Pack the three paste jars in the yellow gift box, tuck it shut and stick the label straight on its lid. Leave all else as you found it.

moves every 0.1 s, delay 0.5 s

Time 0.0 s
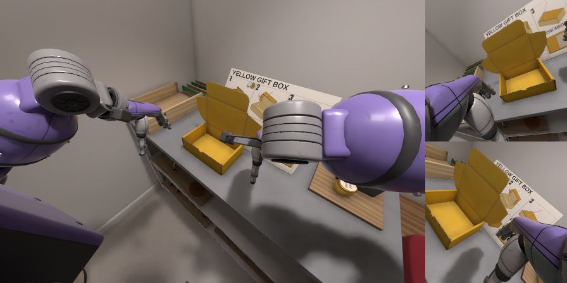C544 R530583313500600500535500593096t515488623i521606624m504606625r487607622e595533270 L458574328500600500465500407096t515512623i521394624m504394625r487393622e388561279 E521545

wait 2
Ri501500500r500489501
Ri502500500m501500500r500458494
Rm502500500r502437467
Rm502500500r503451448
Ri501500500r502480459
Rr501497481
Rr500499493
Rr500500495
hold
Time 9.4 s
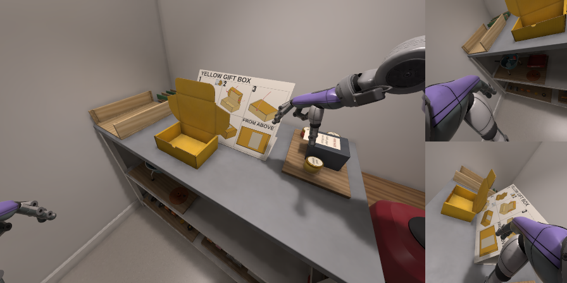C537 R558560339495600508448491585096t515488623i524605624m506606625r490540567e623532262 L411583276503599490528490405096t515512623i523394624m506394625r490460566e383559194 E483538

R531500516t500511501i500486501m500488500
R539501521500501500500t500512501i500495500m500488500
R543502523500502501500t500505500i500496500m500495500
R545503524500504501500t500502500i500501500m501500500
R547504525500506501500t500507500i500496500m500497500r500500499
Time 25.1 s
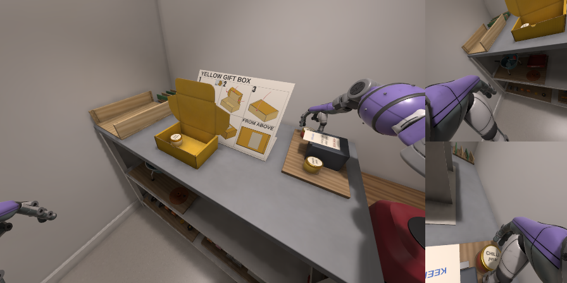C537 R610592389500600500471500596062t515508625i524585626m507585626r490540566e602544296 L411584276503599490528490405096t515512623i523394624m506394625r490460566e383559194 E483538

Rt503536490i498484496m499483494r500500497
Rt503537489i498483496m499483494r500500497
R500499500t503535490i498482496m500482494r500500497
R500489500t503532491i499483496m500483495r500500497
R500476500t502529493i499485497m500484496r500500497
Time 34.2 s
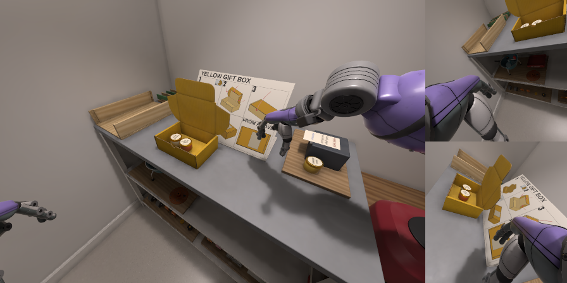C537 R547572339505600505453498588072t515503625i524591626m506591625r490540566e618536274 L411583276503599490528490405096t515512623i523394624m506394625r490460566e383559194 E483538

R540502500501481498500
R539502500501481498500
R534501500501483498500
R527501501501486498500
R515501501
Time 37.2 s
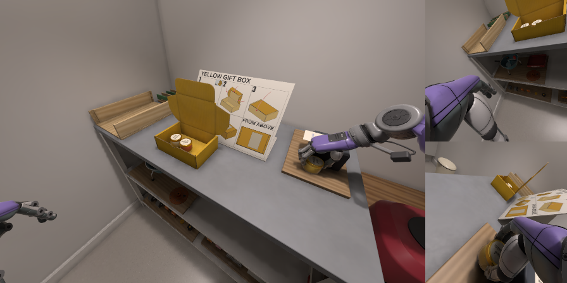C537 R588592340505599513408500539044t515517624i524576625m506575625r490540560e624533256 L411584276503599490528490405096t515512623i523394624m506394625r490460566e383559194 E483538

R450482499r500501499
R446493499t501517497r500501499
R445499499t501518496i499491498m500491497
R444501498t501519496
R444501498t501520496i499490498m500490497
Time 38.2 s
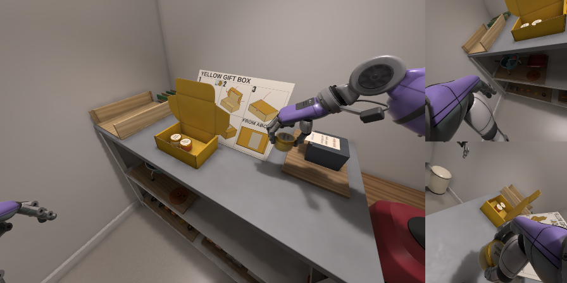C537 R551569339506599513408500539044t515516624i524576625m506574625r490543556e620535270 L411584276503599490528490405096t515512623i523394624m506394625r490460566e383559194 E483538

R445502503500508500500t502522496i498489498
R444502505501510500500
R445503506501512501500
R445503507500514501500
R446503508500516500500e443498529
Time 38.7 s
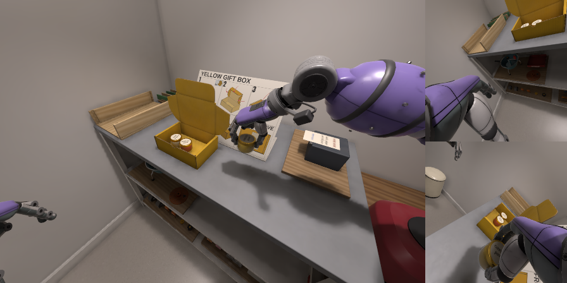C537 R522571339506599512410500543044t514516624i525576625m506574625r490543556e608538289 L411584276503599490528490405096t515512623i523394624m506394625r490460566e383559194 E483538

R447503510501517500500e442496524
R449503510501518500500e442497518
R450504510500519500500e441497513
R455504510501518500500
R464503509501515500500
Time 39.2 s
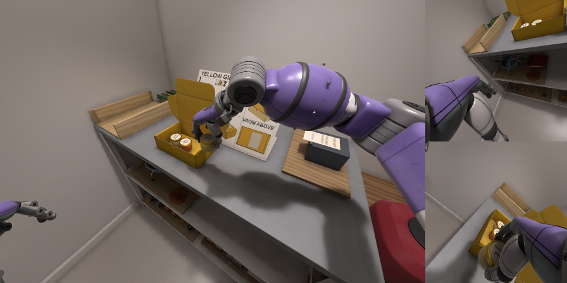C537 R493572342508599510421500561044t515516624i524576625m506574625r490543556e584540308 L411583276503599490528490405096t515512623i523394624m506394625r490460566e383559194 E483538

R472502506501511500500
R484501504500506500500
hold
hold
R501499500501500501500
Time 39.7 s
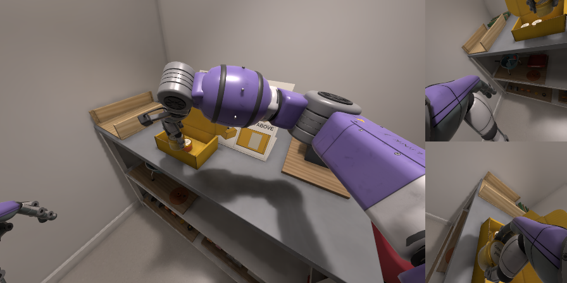C537 R468574347512599508444500583044t515516624i524576625m506574625r490543556e554539317 L411584276503599490528490405096t515512623i523394624m506394625r490460566e383559194 E483538

hold
hold
hold
B500502498
B501505494
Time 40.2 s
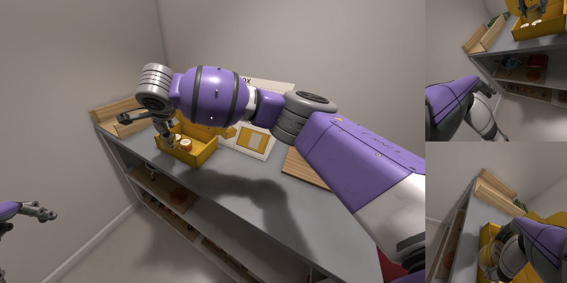C537 R462575348512599507450500587044t515516624i524576625m506574625r490543556e544539317 L411584276503599490528490405096t515512623i523394624m506394625r490460566e383559194 E483538

B501508490
R499500500 B501512486
B501515482
B502519479
B502522476
B503524472
B503526468
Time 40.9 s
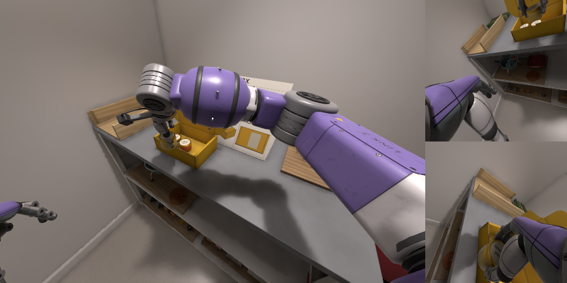C537 R462575348512599507450499587044t515516624i524576625m506574625r490543556e544539317 L411584276503599490528490405096t515512623i523394624m506394625r490460566e383559194 E483538

B504530465
B504533462
B504534461
B504535459
B504537457
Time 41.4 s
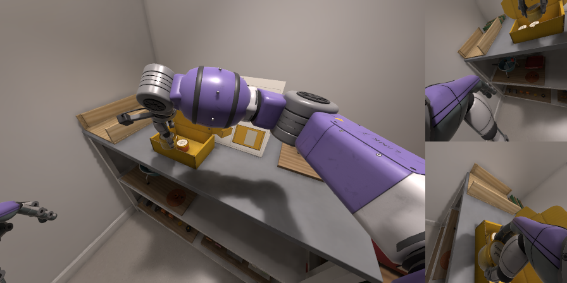C537 R462575348512599507450499587044t515516624i524576625m506574625r490543556e544539317 L411584276503599490528490405096t515512623i523394624m506394625r490460566e383559194 E483538

B505538455
B505539454
B505540453
B505540453
B505540453
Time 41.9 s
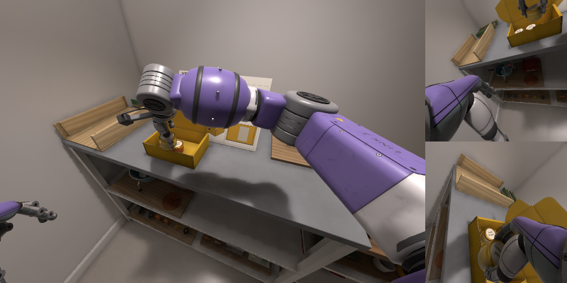C537 R462575348512599507450499587044t515516624i524576625m506574625r490543556e544539317 L411584276503599490528490405096t515512623i523394624m506394625r490460566e383559194 E483538

B505541452
B505540454
B505540454
B505538455
B505537457
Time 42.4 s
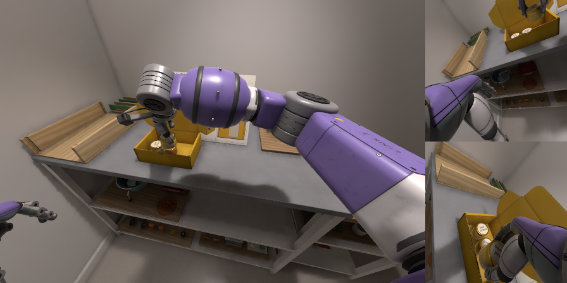C537 R462575348512599507450499587044t515516624i524576625m506574625r490543556e544539316 L411584276503599490528490405096t515512623i523394624m506394625r490460566e380559196 E483538

B504534461
B504532462
B504530465
B503527468
B502525471
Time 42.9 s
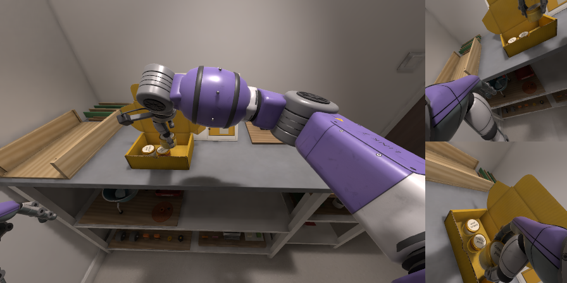C537 R462575348512599507450499587044t515516624i524576625m506574625r490543556e544539317 L411584276503599490528490405096t515512623i523394624m506394625r490460566e383559194 E483538

B502522474
B502519478
B502516481
B501513485
B501509489
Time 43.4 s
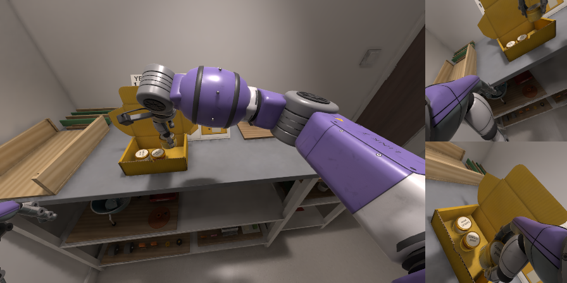C537 R463575348512599507450500587044t515516624i524576625m506574625r490543556e544539317 L411584276503599490528490405096t515512623i523394624m506394625r490460566e383559194 E483538

B501505494
hold
hold
hold
hold
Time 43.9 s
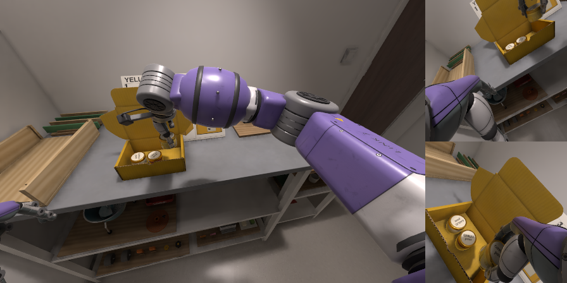C537 R463575348512599507450500587044t515516624i524576625m506574625r490543556e544539317 L411584276503599490528490405096t515512623i523394624m506394625r490460566e383559194 E483538

hold
hold
R496506506
R492513511
R490522514
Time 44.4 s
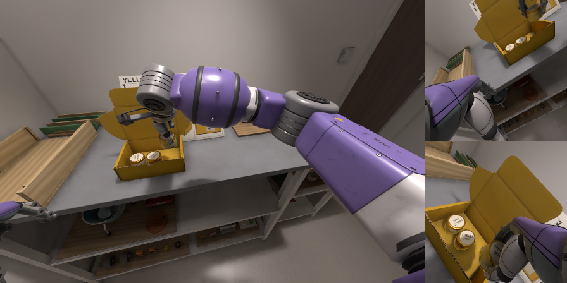C537 R462575348512599507450500587044t515516624i524576625m506574625r490543556e544539317 L411584276503599490528490405096t515512623i523394624m506394625r490460566e383559194 E483538

R490528513500499500500
R494532508
R498533504
R500530501
R500526500t501519497i499491499m500491498e501511498
R500519499t501515498i499493499m500492498e500506499
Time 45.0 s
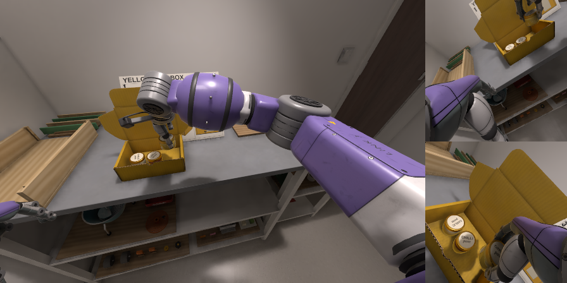C537 R460580352512599507450500587044t515516624i524576625m506574625r490543556e541541317 L411584276503599490528490405096t515512623i523394624m506394625r490460566e383559194 E483538

R500514499500500500500t501510499i500495500m500495499
R501508500t500504500i500498500m500498500
Rt500500499i500500499m500501500
R500502500t500499500i500501500
Rt500499500i500502500m500502500
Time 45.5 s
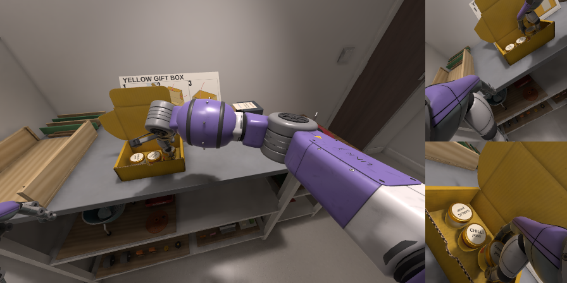C537 R458596354512599507449500586044t515516624i524576625m506574626r490543556e540550316 L411584276503599490528490405096t515512623i523394624m506394625r490460566e383559194 E483538

Rt500498500i500503500m500502500
Rt500496500i500505500m500507500r500499502
Rt500495500i499506500m500508500r500499505
Rt500497500r500497506
Rr500498506
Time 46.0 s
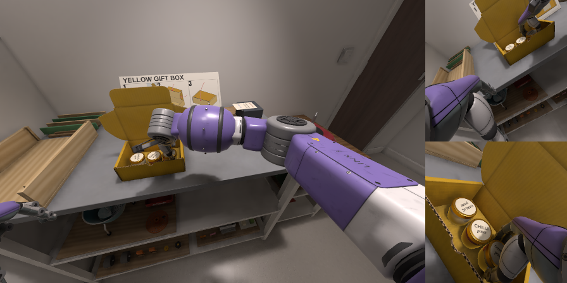C537 R458600354512599507449500586049t514513624i524577625m506576626r490543556e540551316 L411584276503599490528490405096t515512623i523394624m506394625r490460566e383559194 E483538

Rt501500500r500499505
hold
Rt500501500r500500502
hold
Rr500500501
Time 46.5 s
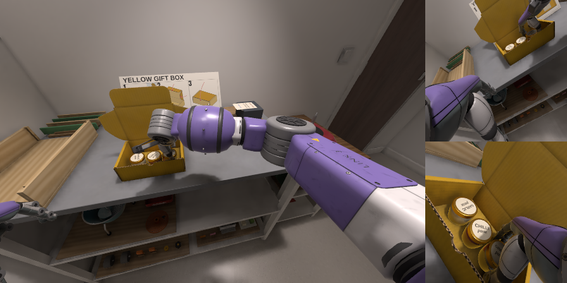C537 R458600354512599507449500586060t514509624i524584626m506584626r490541560e540551316 L411584276503599490528490405096t515512623i523394624m506394625r490460566e383559194 E483538

R500498500
R500489499
R501478498
R501468497
R501461497t500503500i500498500m500497499
R499457497501501501500t500509500i500492500m500491499e498476503
R498454497502503502500t500512500i500488500m500488500
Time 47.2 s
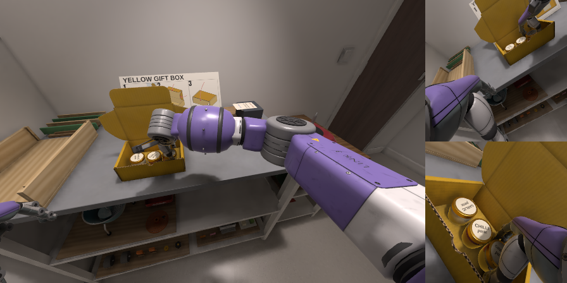C537 R458600354512599507449500586060t515509624i523584625m506585626r490540566e540551316 L411584276503599490528490405096t515512623i523394624m506394625r490460566e383559194 E483538

R496452499505505504500t500511500i500488500m500488500
R495451501507507506500t500509500i500495500m500495500
R494451501507508507500t500502500i500495500m500495500
R493449501508508507500t500503500e493476498
R492448502509509507500m500498499e490475497
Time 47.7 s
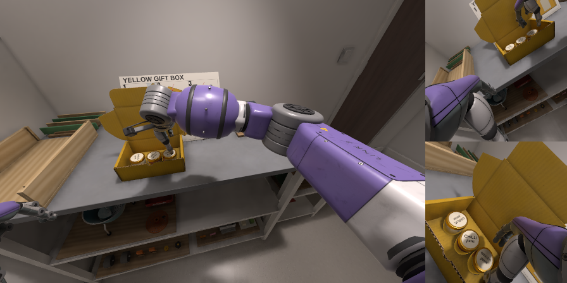C537 R458583353511599508450499587053t515513624i523581626m506581625r490540566e540543317 L411584276503599490528490405096t515512623i523394624m506394625r490460566e383559194 E483538

R492450503509509507500t501511497i500494498m500495498r500500498e489476496
R492453507508508508500t500502500i500498500m500499500r500501500e489477496
R491454513508508507500t500506499i500497500m500497500r500500499
R490467525506506506500t500496501i500503501m500502501r500500501
R489480533504504504500
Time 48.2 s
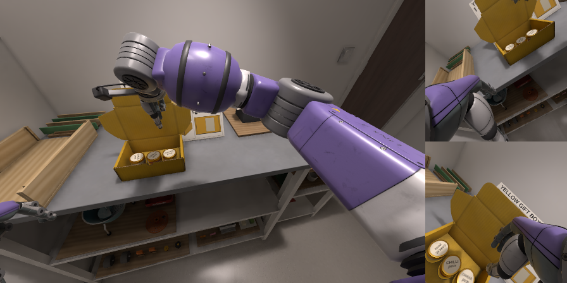C537 R455557353502598518462484591030t515524624i523569626m506568625r490540566e538532317 L411584276503599490528490405096t515512623i523394624m506394625r490460566e383559194 E483538

R492493534
R494498528
R497501515
R499501505
hold
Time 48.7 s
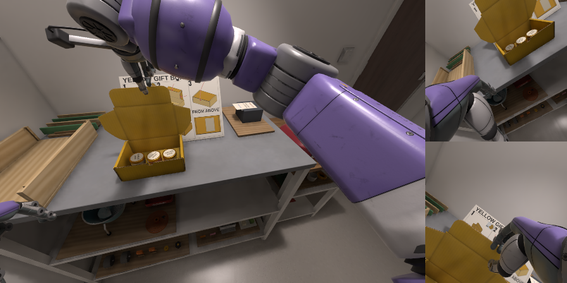C537 R450534360494595532478468592020t515531623i524565625m506565625r490540565e531520314 L411584276503599490528490405096t515512623i523394624m506394625r490460566e383559194 E483538

hold
R500511501t500501500i500498500m500498500
R500521501t500503500m500499500
R500526500t500501500i500497500m500499500e506512504
R500523500t500504500i500494500m500496500e506509503
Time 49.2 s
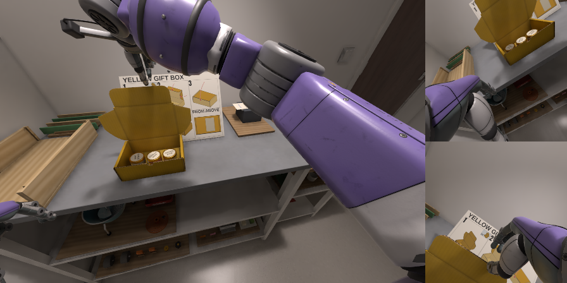C537 R448532371493594533480466592025t515527624i524567626m506567625r490540566e525520312 L411584276503599490528490405096t515512623i523394624m506394625r490460566e383559194 E483538

R500515500
R500506500m500495500
Ri500498500m500499500
Rt500508498i499495498m500496498r500500498
Rt499503500i500495500m500496500r500500501
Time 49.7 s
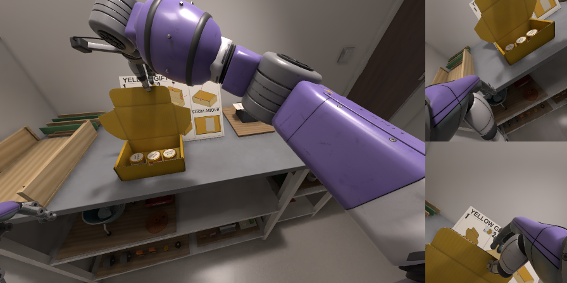C537 R448540371493594533480466592022t515529624i524565626m506566625r490540566e527524314 L411584276503599490528490405096t515512623i523394624m506394625r490460566e383559194 E483538

Rt500502501i500496500r500500501
Rt500500501i501497500m500497501r500500501
Rt500503500i500495500m500496500
Rt500505500m500495500
Rm500495500
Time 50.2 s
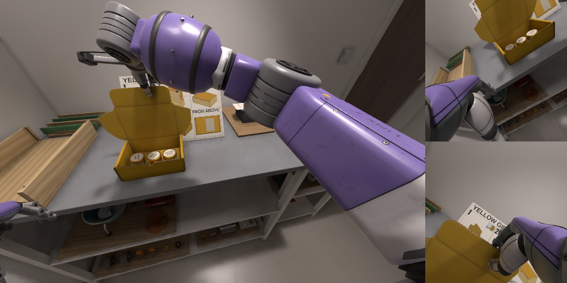C537 R448542371493594533480466592011t515534624i523558625m506561625r490540565e528525314 L411584276503599490528490405096t515512623i523394624m506394625r490460566e383559194 E483538

Rt500503499i499497499m500499500
Rt501511495i498493497m500497497r500500498
Rt502519492i497490495m499493495r500500497
Rt502521491i498489495m499492495r500500497
Rt502520492r500500497
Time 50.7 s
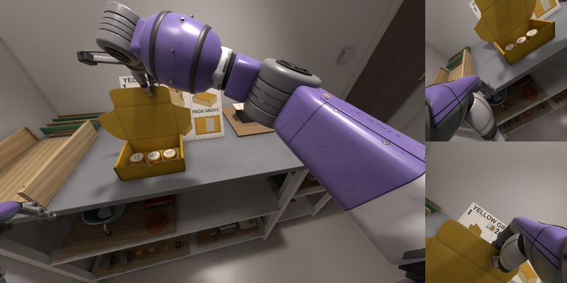C537 R448542371493594533480466592001t515537625i524553626m506554625r490540566e528525314 L411584276503599490528490405096t515512623i523394624m506394625r490460566e383559194 E483538

R501500499501500500500r500500497
R502502491504500501500i496490496r500500497
R504504482507500501500r500500497
R504507481511500502500
R504509485514500503500i497488495r500501497
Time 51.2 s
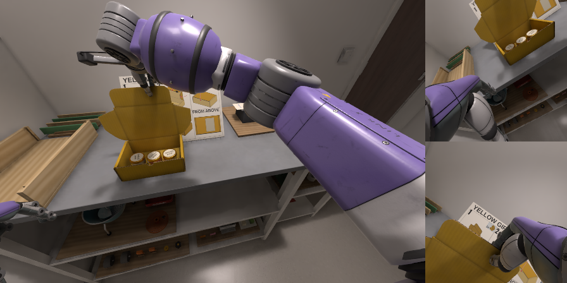C537 R448543371493594533480466592000t515539624i525551625m506552624r490540563e528525314 L411584276503599490528490405096t515512623i523394624m506394625r490460566e383559194 E483538

R503511489517500504500
R502513491518500504500
R502515493518500503500t502517493r500501499e507513502
R502518494518501503500e504513501
R501520495518501503500
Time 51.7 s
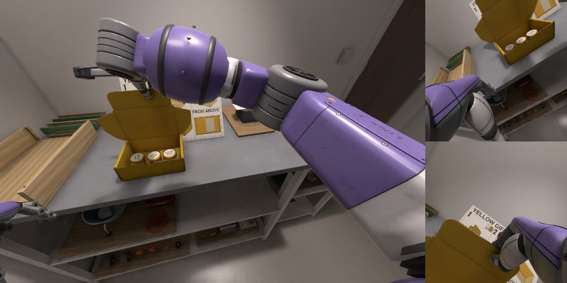C537 R449543365490589545481454587000t515540623i523552626m506553624r490541559e532528316 L411584276503599490528490405096t515512623i523394624m506394625r490460566e383559195 E483538

R501521497518500503500
R501523499518500503500
R501523500518500503500
R500523501518500503500e496516499
R500521501519500503500t502516494i497487495r500501500
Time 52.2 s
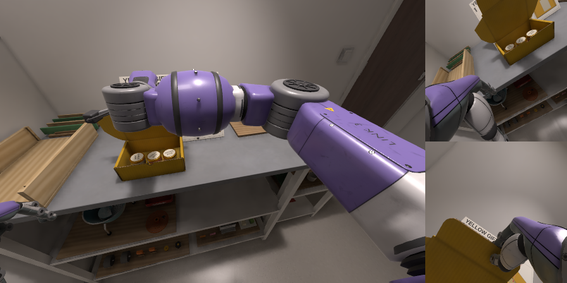C537 R450545361484568572486426566000t515541623i524553626m506554624r490542556e537533317 L411584276503599490528490405096t515512623i523394624m506394625r490460566e383560195 E483538

R500519501519501503500
R500517501518501503500
R500517502517500503500t502518492m500492496
R500515503515500503500t501514494i497490496m500494497e493524494
R500512503510500502500t500505498i499497499m500498499e496520495
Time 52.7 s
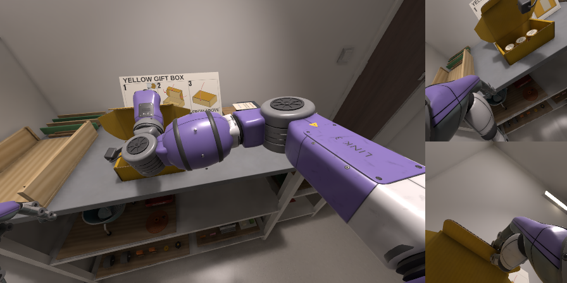C537 R450551359480538590492408538000t515541623i524554626m506554624r490542556e536541317 L411584276503599490528490405096t515512623i523394624m506394625r490460566e383559194 E483538

Rt500499500i500501500m499500500
R500504501t500499500i500501500m499501500
Rt500498500i500501500m500501500
Rt500497500i500501499m500501499
Rt500497500i499502499m500502499
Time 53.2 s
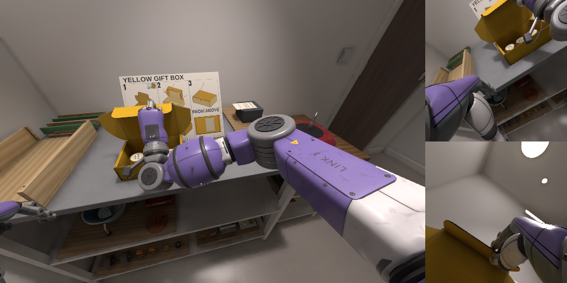C537 R450556359479508597499400508000t515541623i524555626m506555624r490543556e532551315 L411584276503599490528490405096t515512623i523394624m506394625r490460566e383559195 E483538

hold
Ri499500499
Rm500499499
Ri500498499m500498499
Ri500497499
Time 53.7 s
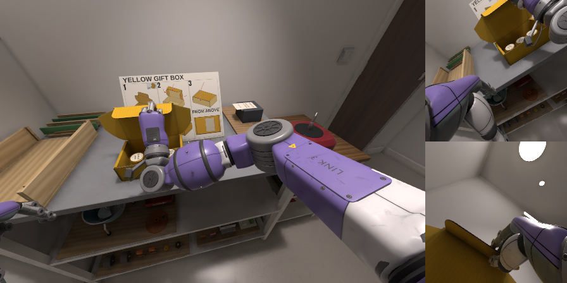C537 R450557359479507597499400506008t515537623i525560627m506560625r490543556e532553314 L411584276503599490528490405096t515512623i523394624m506394625r490460566e383559194 E483538

Rm500497499
Ri500496499
Rm500497499
R501502500t500496500i499502499m500501499r500499502 L499499502500500499500t500497501i500506501m500503500
R506502493497499501500t500492501i499506499m500505500r500498506e510506500 L495494512502499496500t500492501i500511501m500508500
R513501484493497502500m500507501r500497507e520510501 L491489523504499492500t500488501i500514501m500512500
R524500480488495505500t500495501i499503500m500505501r500498506 L488483534506498488500t500488500i501512500m500512500
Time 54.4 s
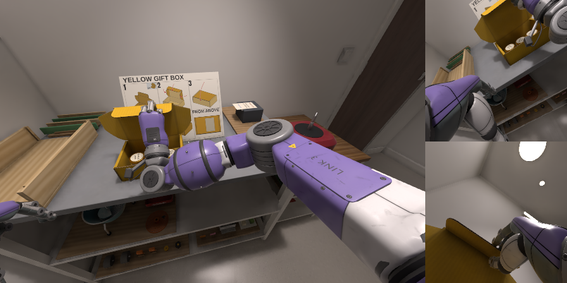C537 R450557359479507597499400507010t515536623i525561626m506561624r490543556e532553314 L411584276503599490528490405096t515512623i523394624m506394625r490460566e383559194 E483538

R532498480484493507500i499501500m501502500r500499504 L485480541507498485500t500489500i501511500m500512500e494488520
R535497489480492509500i499499500 L483477545508497484500t500488500i500511500m500512500e497501528
R535496499478490510500t500499500 L482477548508497483500t500486500i500511500m500512500
R533497507477490511500m500498500 L483478548508497483500t500488500i500512500m500512500
R533497510477490511500i500498500m500497500e553489493 L484479547508498484500t500490500i500512500m500512500
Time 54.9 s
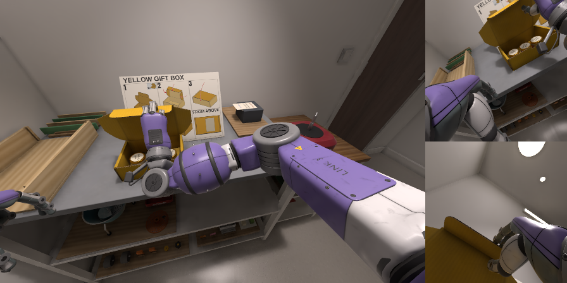C537 R454557355475512596501401513024t515529624i524568625m506568625r490540563e536555314 L409581282511599493528491405081t515502624i523408626m506404625r490460566e382557196 E483538

R532496510477490511500m500497500e552485490 L484479546509497484500t500491500i500506500m500512500
R530495510478490510500e551485486 L484479546509497483500t500491500i500505500m500505500
R528497513477489510500e548483483 L484480548508497483500t500497500m500504500
R525498516477489511500 L486482549508497484500t500497500
R521499519477490511500 L491488550508497484500t500496499i499503499m500504499r500500499
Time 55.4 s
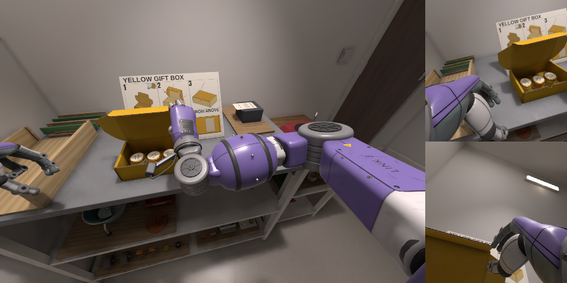C537 R470557352456541580512414550026t515527625i523568625m507569625r490540565e560554314 L401569306540592507531494405043t515483624i524427626m506424625r490460566e381559212 E483538

R517499521477490510500 L495492551508496484500t500498500i500500499m500501500r500501500
R512501525476490510500 L501499552508496484500r500501500
R507503528477490510500 L506504549507497486500i500499500r500500501
R501504531477490510500e497482503 L508507540506497489500i500500501r500499500
R496504532479490510500e489478508 L507506530504498492500
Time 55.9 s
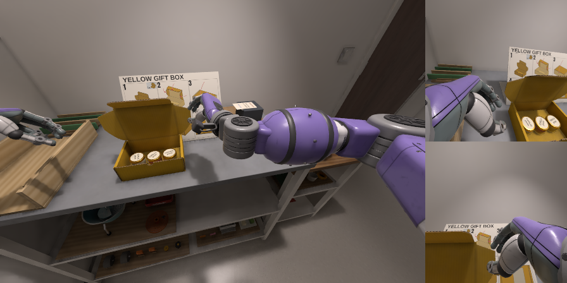C537 R484556357434557549513444582024t515527625i523566625m507567625r490540565e586546307 L394558331564574521534498406026t515474624i524434626m506433625r490460566e386563235 E483538

R494503529483492508500 L504504516
R494503524487494506500 L502503506501499498500
R496502513493497503500
hold
R500501501
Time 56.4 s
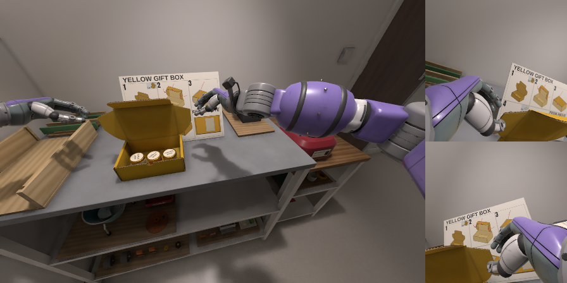C537 R487557371417555507501488599024t515527625i523566625m507566625r490540565e591537304 L396557356580551532537500407024t515473624i524434626m506434625r490460566e397562257 E483538

hold
hold
R493505499t500501500 L506504503t500499500i500501500m500501500
R486509499t500505499i500498500m499498500 L512508505t500497500i500504500m500503500
R482511500t500502500 L516511507t500496499i500503499m500502499
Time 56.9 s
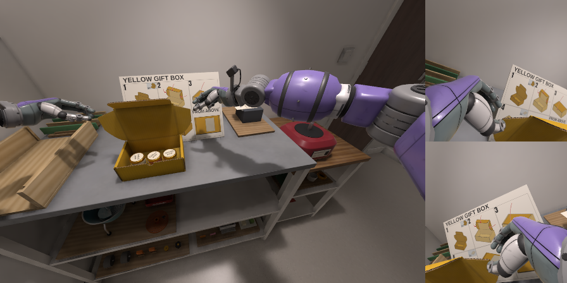C537 R485558377413550496496500600024t515527625i523566625m507566625r490540565e586533307 L397558358580550533538500407024t515473624i524434626m506434625r490459566e398562258 E483538

R482510500t500502500i500499500m500499500 L515510507t501491498i499505499m500504499r500500498
R482510499t501508498i500496499m500496499r500501499 L516510506t500496500i500504500m500504500r500501500
R484509499t500504500i501495500m500496500r500500501 L515509505r500500501
R489506500m500496500r500500501 L509506504t500501500i500501500m501500500r500500501
Rt500499500i500501500m500499500 Lt501491497i499505498m500505498r500499498
